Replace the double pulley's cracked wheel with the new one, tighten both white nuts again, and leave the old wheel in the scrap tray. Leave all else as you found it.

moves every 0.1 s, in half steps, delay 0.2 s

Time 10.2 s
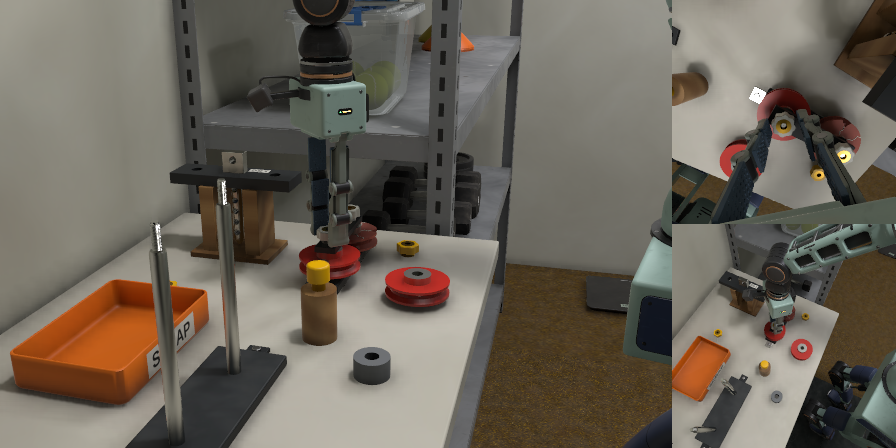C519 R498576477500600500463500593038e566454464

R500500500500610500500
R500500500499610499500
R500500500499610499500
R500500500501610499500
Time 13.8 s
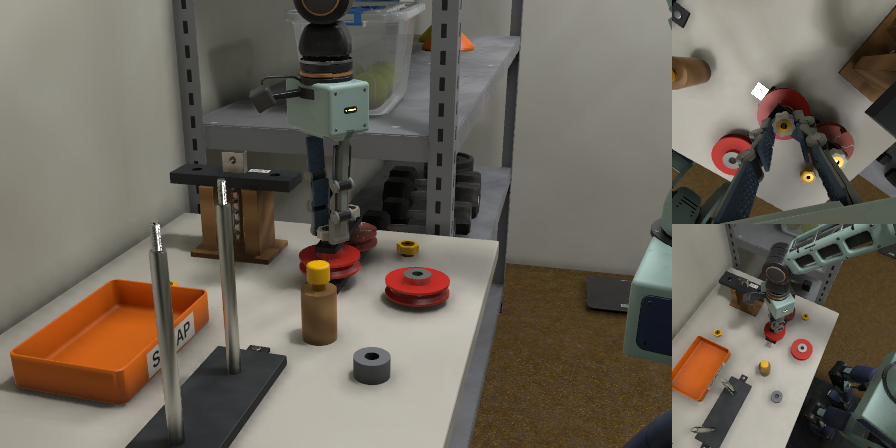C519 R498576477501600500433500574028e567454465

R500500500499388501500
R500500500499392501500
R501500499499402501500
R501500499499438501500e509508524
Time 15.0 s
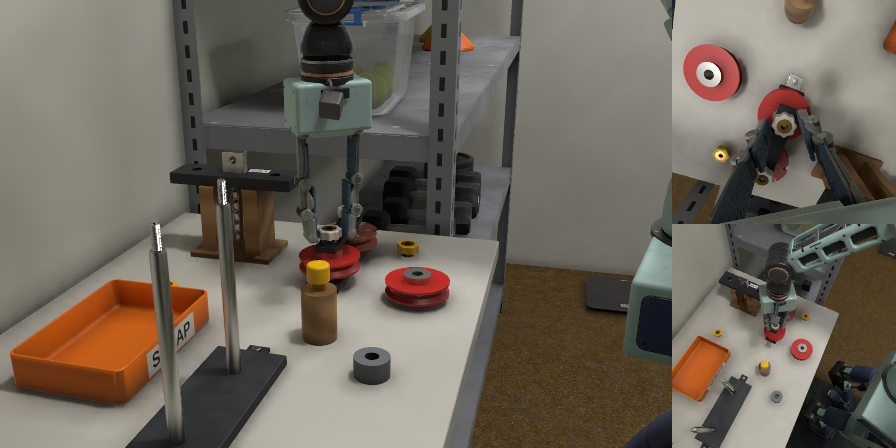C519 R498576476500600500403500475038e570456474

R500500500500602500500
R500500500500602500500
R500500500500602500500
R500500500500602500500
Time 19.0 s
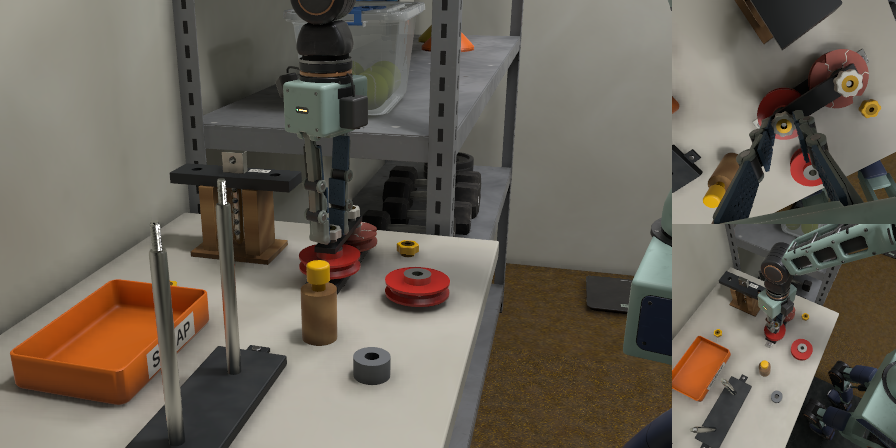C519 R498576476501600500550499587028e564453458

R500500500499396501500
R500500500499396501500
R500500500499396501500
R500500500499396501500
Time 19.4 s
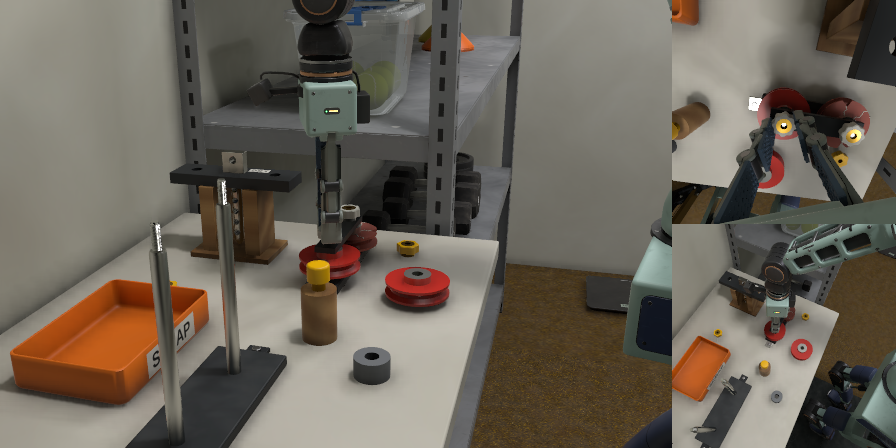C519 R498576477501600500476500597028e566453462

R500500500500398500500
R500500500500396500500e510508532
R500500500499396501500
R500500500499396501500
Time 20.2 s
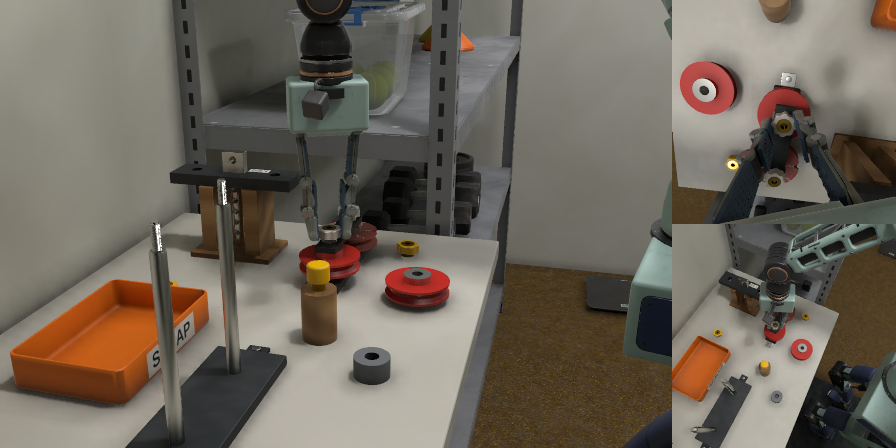C519 R498576477500600501402501478028e569456473

hold
hold
R500500500500510500510
R500500500500524500500
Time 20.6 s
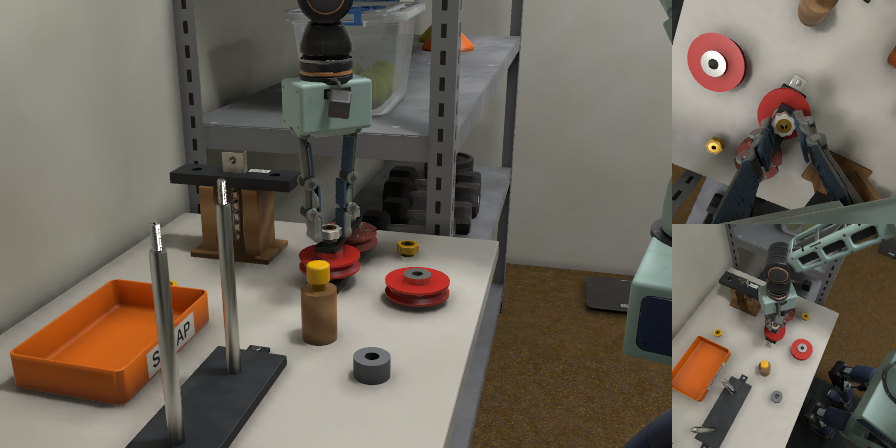C519 R498576477500600501411500455028e570457475

R500500500499558501500
R500500500499592501500
R501500499500608500500
R500500497499612499500
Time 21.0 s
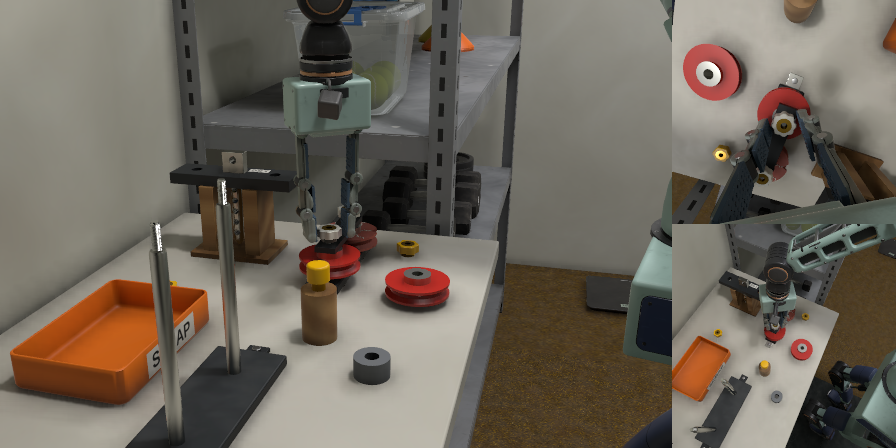C519 R498576477500600500403500475038e570456474

R500500500499610499500
R499500501501610499500
R500500500501608499500
R500500500500610500500
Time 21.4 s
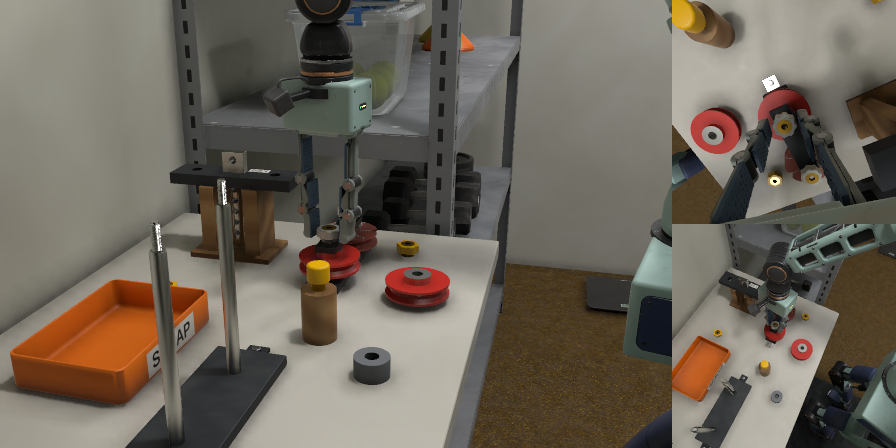C519 R498576476500600500411500546038e568454467

R500500500500610500500
R500500500500612500500
R500500500500612500500
R500500500500612500500
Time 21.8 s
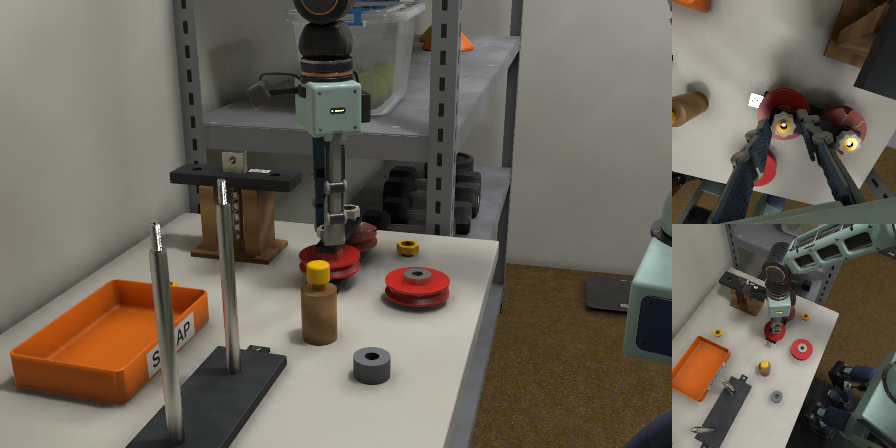C519 R498576477500600500473500596038e566453462

R500500500500610500500
R500500500500610500500
R500500500499610499500
R500500500499610499500
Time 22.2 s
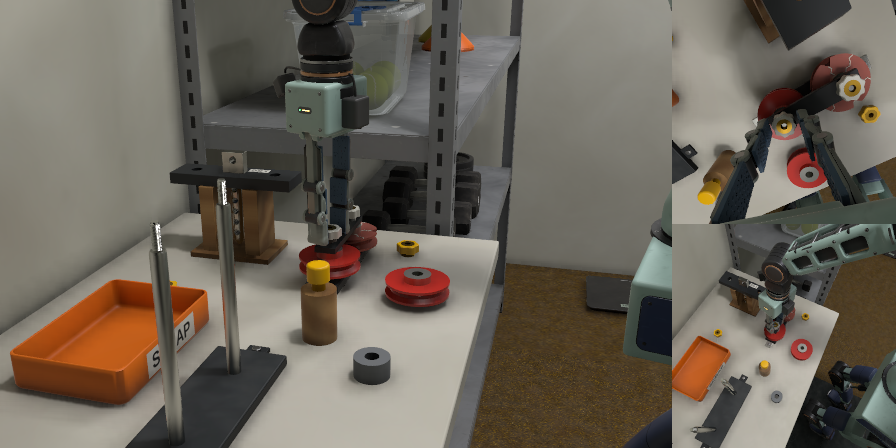C519 R498576476500600500562500579038e564453456

R500500500500610500500
R500498500500612500500
R500498500500610500500
R499500501500610500500
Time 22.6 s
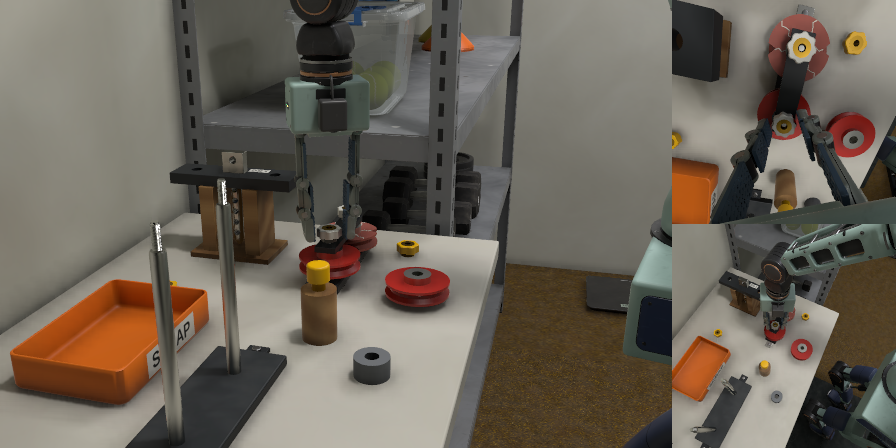C519 R498576476500600499598500518038e563453452

R500502500501604499500e493502487
R500500500501592499500
R500500500500568500500
R500500500500540500482
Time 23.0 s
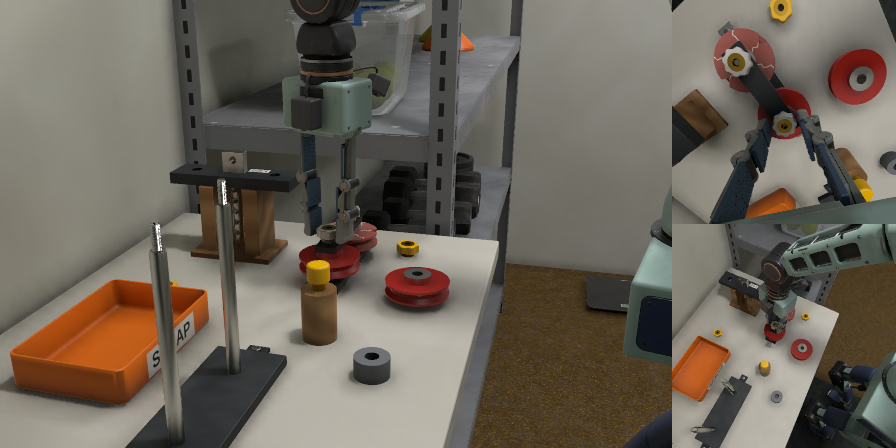C519 R498576476500600500575500434038e561453448

R500500500500520500500
hold
R500500500500486500500
R500500500500466500500
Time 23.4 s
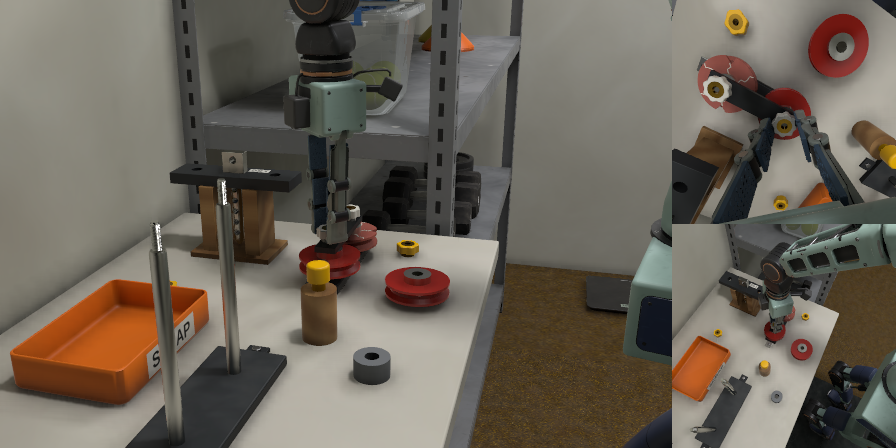C519 R498576476500600500546500411029e561453446

R500500500500434500500
R500500500500408500500
R500500500500396500500
R500500500499394501500
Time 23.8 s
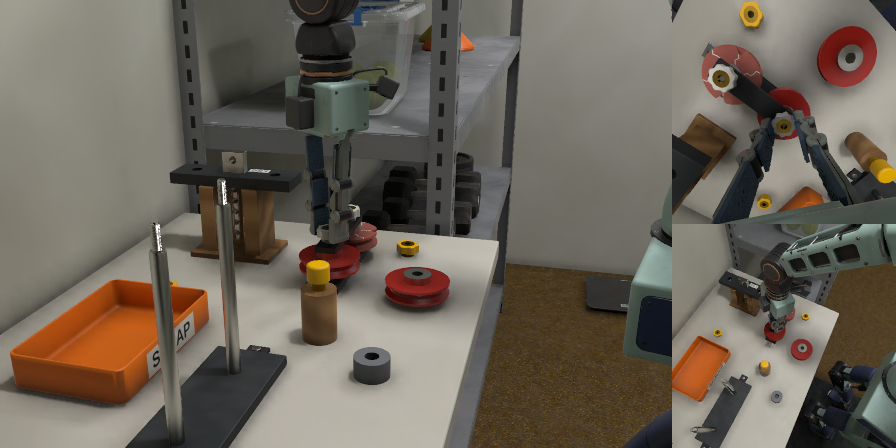C519 R498576476500600500567500426028e561453448

R500500500499394501500
R500500500500394500500
R500500500500394500500
R500500500499396501500
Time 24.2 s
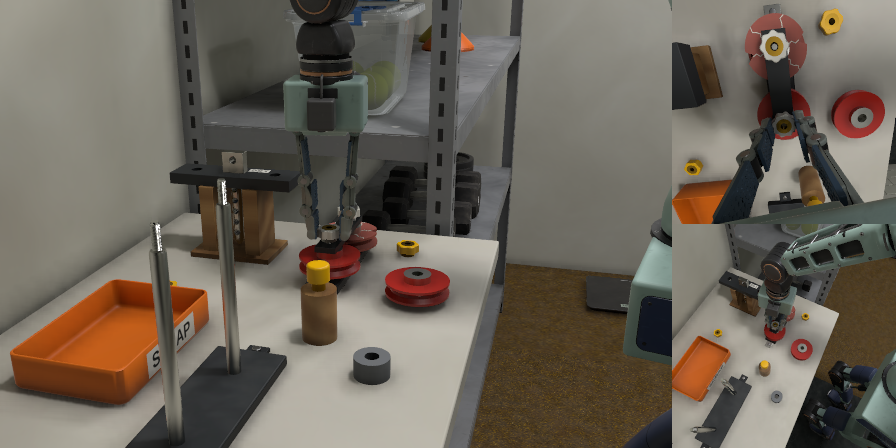C519 R498576476500600500600500496028e563453452

R500500500499394501500
R500500500500394500500
R500500500500394500500
R500500500499394501500
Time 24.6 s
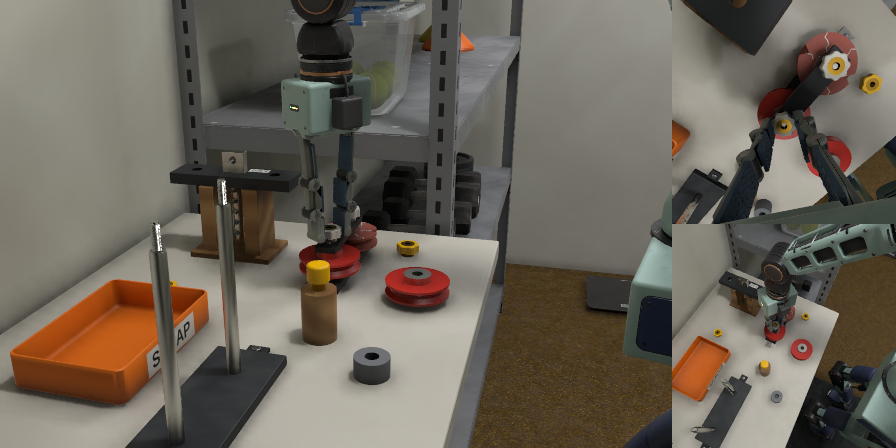C519 R498576476500600500572500569028e564453456

R500500500500394500500
R500500500500394500500
R500500500500394500500
R500500500500392500500
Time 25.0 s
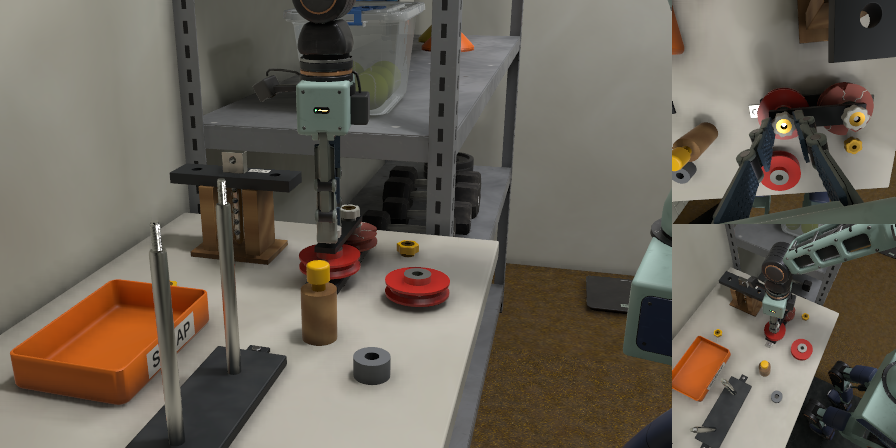C519 R498576476500600500501500600028e566453460

R500500500499394501500
R500498500499394501500
R500498500500394500500
R500498500500394500500
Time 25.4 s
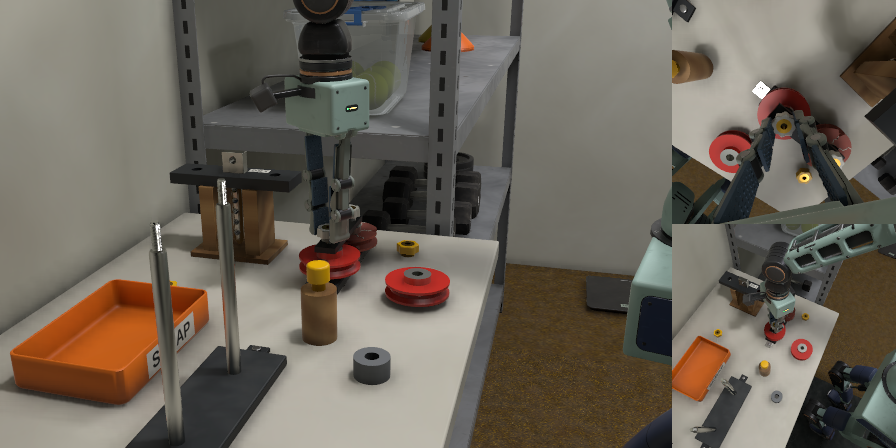C519 R498576477500600500429500571028e567454465

R500496500499394501500
R500496500499394501500e513508534
R500496500500396500500
R500496500499406501500
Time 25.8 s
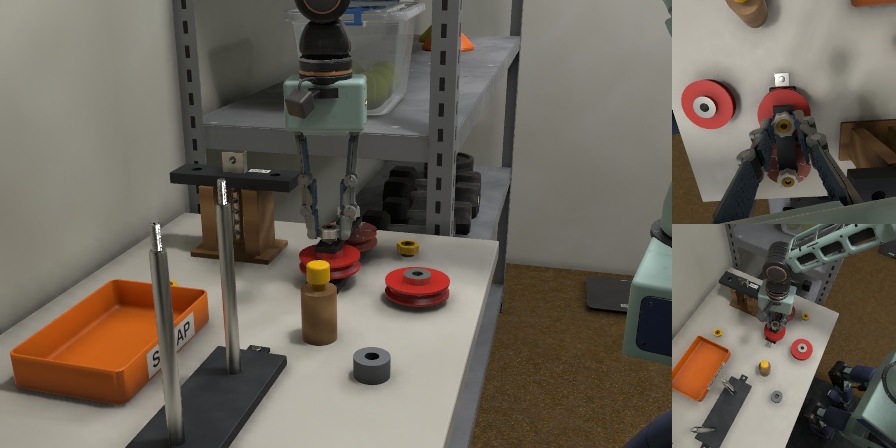C519 R498575477501600500400501499028e569455471

R500498500499442501500
R501500499500480500500
hold
hold
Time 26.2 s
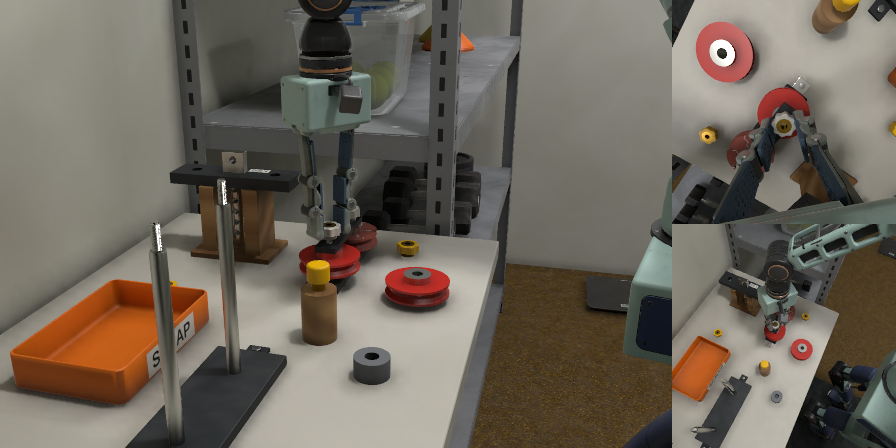C519 R498575477500600500420500439028e571457477

R500496500
R500492500
R500486500
R501482501500504500500
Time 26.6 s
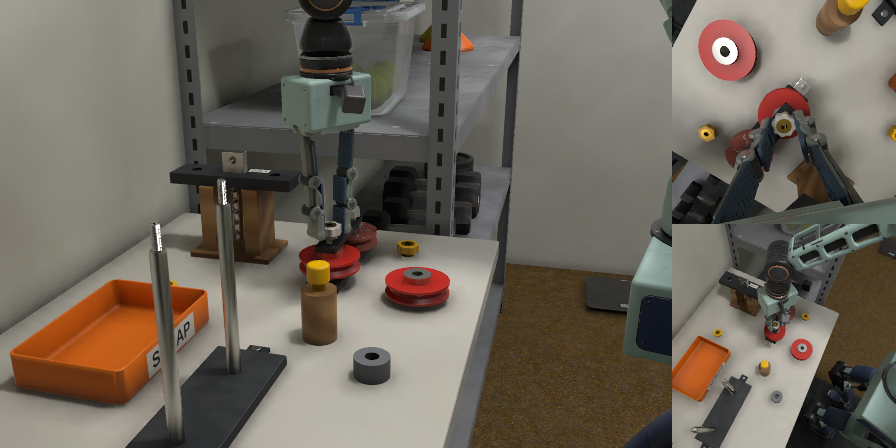C519 R498575476500600500421500438028e571457477

R506480503500524500500
R513482505500548500500
R527486508500574500500
R541490511500594500500
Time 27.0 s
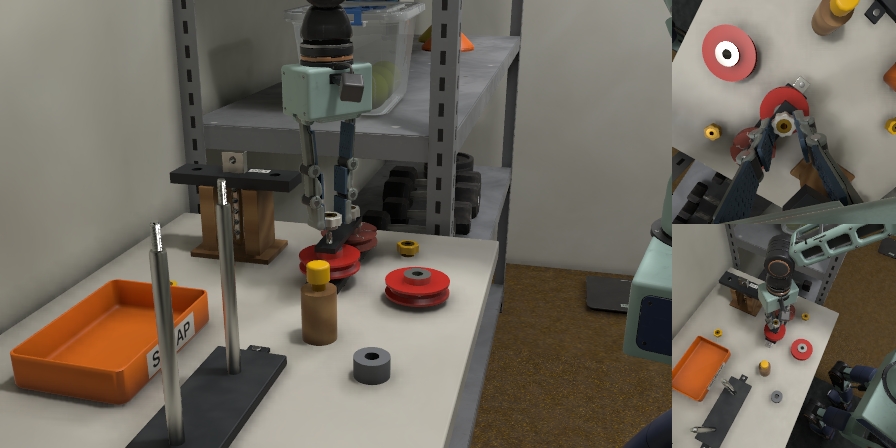C519 R498571477500600500417500445028e573455475

R550502516500602500500
R556514519500606497500
R552528518500604497500
R546540515500604497500
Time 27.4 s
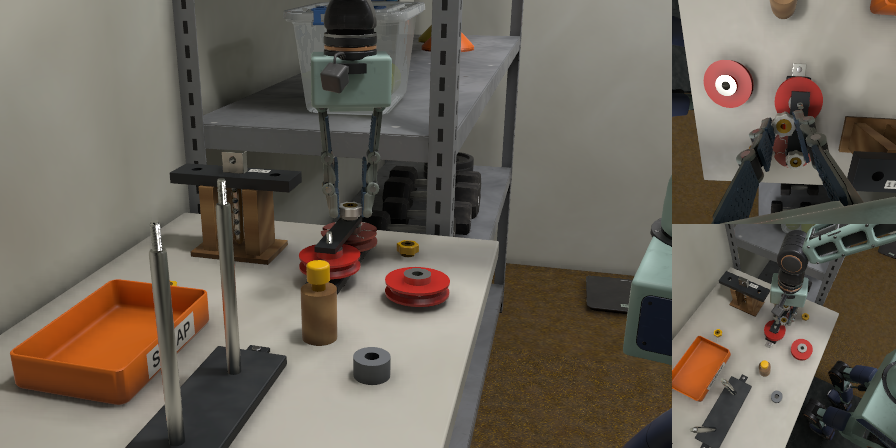C519 R506569479500600500400500506028e578450467

R536548513500604500500
R526552511500606500500
R515548505501604499500
R510542502501598499500
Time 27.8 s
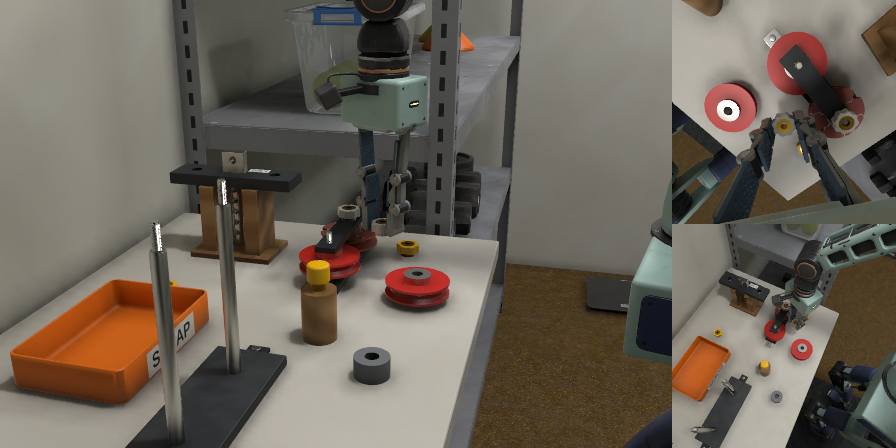C519 R515576482501600500427500568028e578449464

R506532500500576500500
R501524501500548500500
R500522500500524500500
R500518500
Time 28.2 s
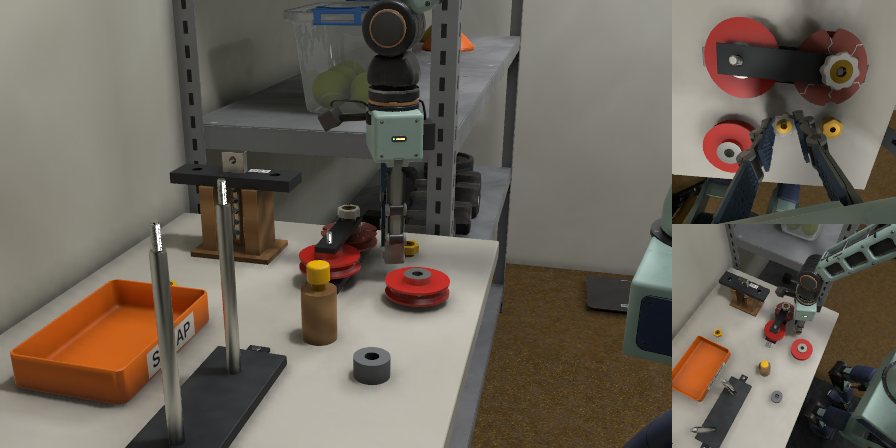C519 R519586483500600500497500600028e573451464

R501512501500500500500
R500508500
hold
hold
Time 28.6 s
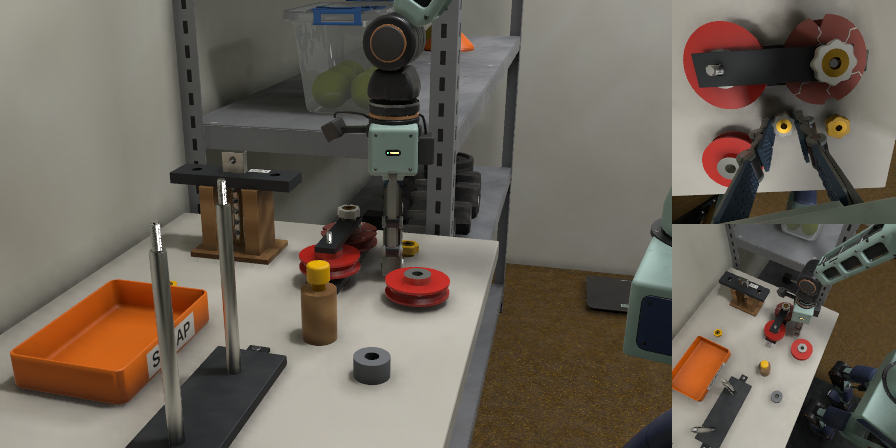C519 R519590483500600500508500600028e570452465

R500500500
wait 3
R500500500500500500516
hold
hold
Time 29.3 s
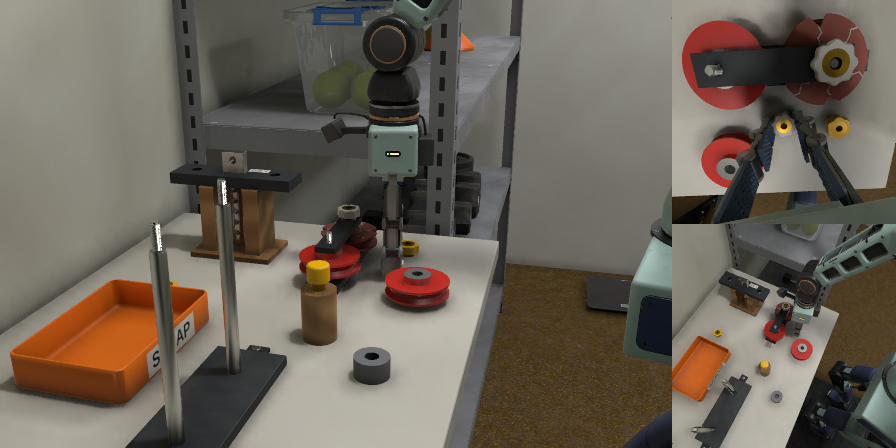C519 R519591483500600500508500600028e570452465

hold
hold
hold
R500498500500510500500
R500494500500534500500
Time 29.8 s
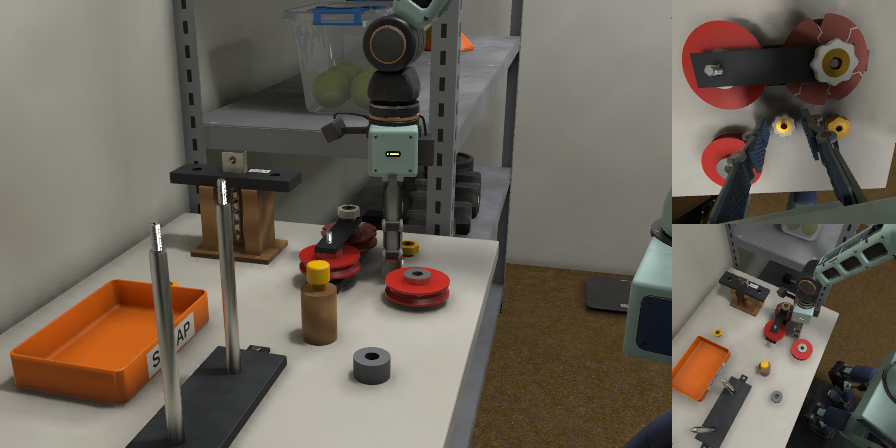C519 R519591483500600500508500600044e570452465

R500486500500562500500
R499472501500590500500
R497458503500608500500
R493446507500614500500
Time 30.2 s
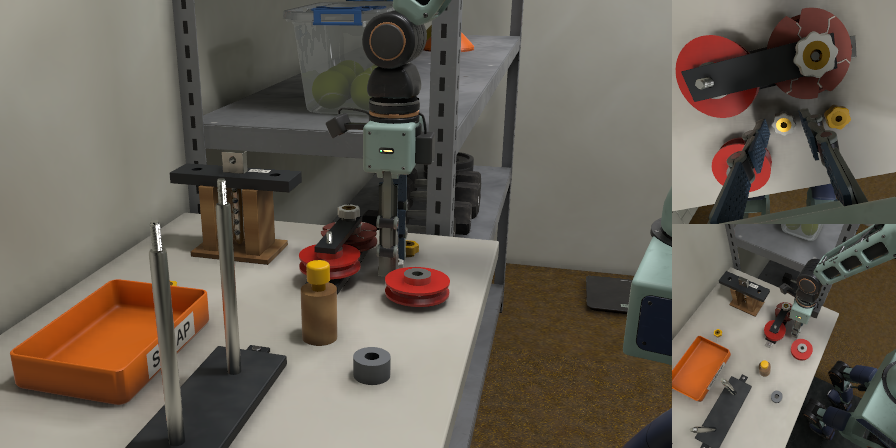C519 R519590483500600500525500597044e570451463

R488440511500612500500
R484438518500612500500
R475442526499614499500
R466454534499614499500
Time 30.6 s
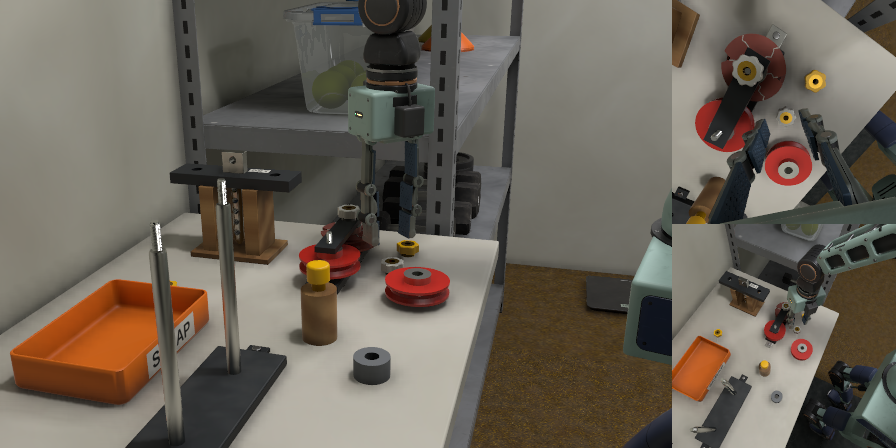C519 R517578485500600500591500541044e574448455

R463470540500614500500
R463486540500616500500
R467500536500614500500
R472508529500612500500
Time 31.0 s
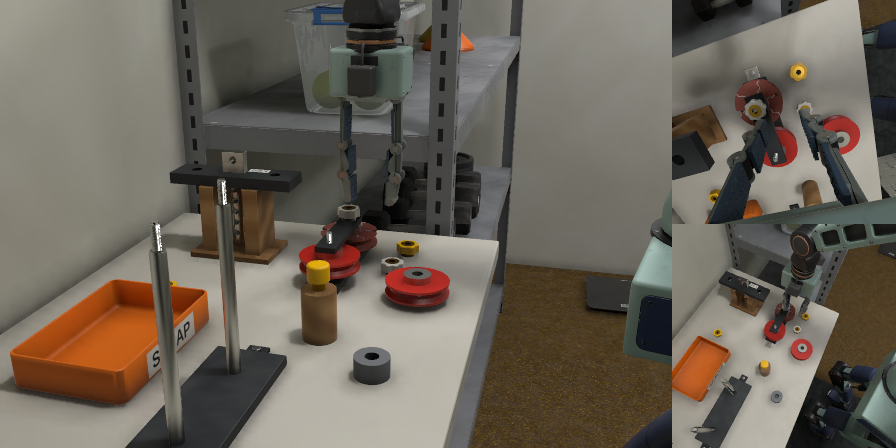C519 R511568492500600500591500457044e572448453

R481512520500602500500
R488512511500574500500
R496510504503544500500
R499504501501518501500
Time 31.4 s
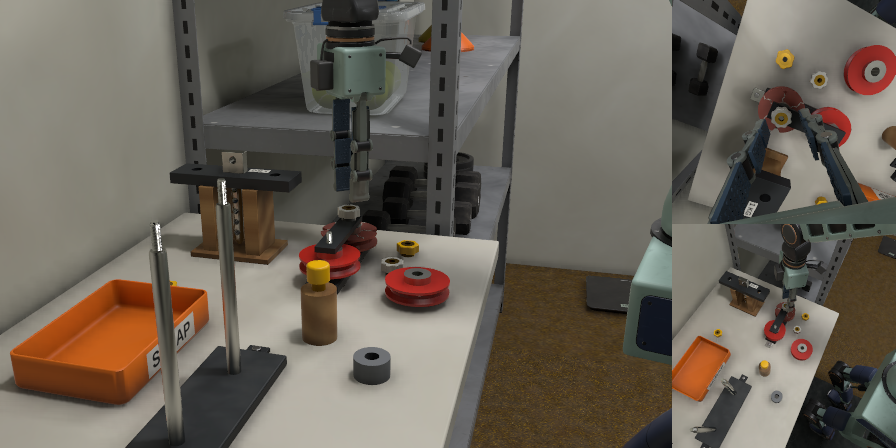C519 R505569498500600499530499405044e564452454

R501500501500504500500
hold
hold
R501512499
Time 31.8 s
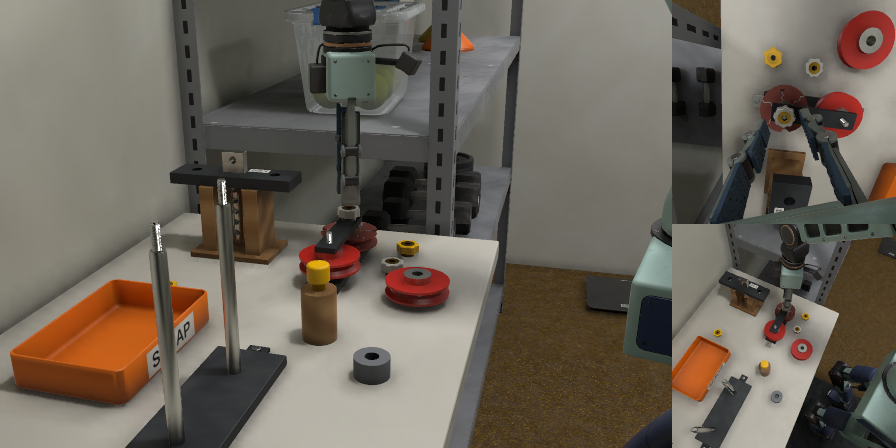C519 R504570499500600500511500401044e562453453

R501524499500498500500
R501528499
R500524500501498501500
R501518499
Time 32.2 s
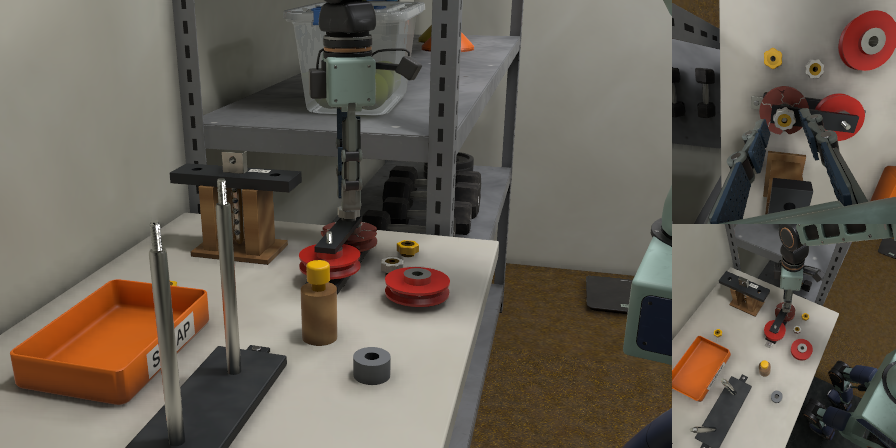C519 R505572498500600500511500401044e561454453

R500510500500498500500
R500504500
hold
R500500500500500500476
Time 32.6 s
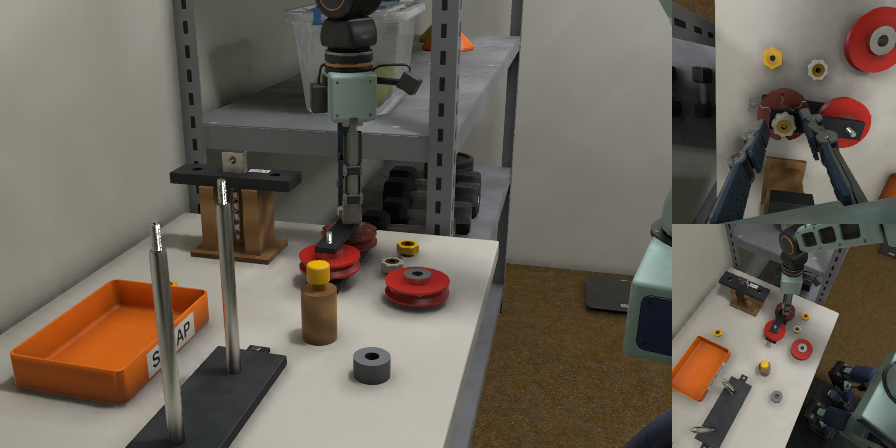C519 R505576498500600500512500401044e560454454

hold
hold
hold
hold
